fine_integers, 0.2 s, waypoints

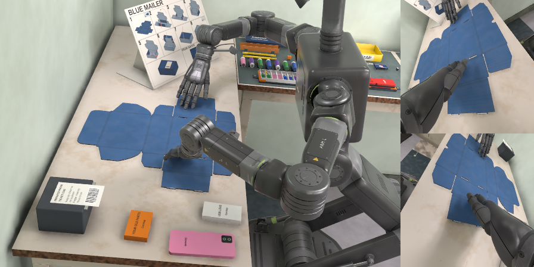R 413 -215 824, -4 -14 -99, 31 94 -14, 32, tips 55 104 75, 26 144 96, 4 157 98, -17 145 98, -40 123 85. L 417 271 825, -4 13 -99, -31 94 14, 30, tips 56 -104 74, 27 -144 97, 4 -154 101, -18 -145 97, -40 -121 88. Base. Camera 407 1360 1694, 0 -84 -55, -99 -5 9
41273,-21460,82361,-4940,-30724,2236,3178,5529,10357,7467,2644,14394,9571,374,15676,9815,-1743,14504,9753,-4016,12330,8503,41669,27107,82475,4974,-30735,-2120,2994,5585,-10388,7434,2691,-14359,9680,357,-15406,10095,-1757,-14520,9719,-3950,-12062,8819,0,0,0

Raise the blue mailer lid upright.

39711,-23109,82244,-4915,-30654,2416,2938,5507,10328,7491,2639,14415,9619,415,15157,10453,-1747,14466,9774,-3948,12279,8576,39870,25520,82147,4805,-30650,-2423,2771,5560,-10396,7438,2701,-14335,9700,808,-14969,10593,-1749,-14447,9789,-3988,-12224,8481,-5,18,1
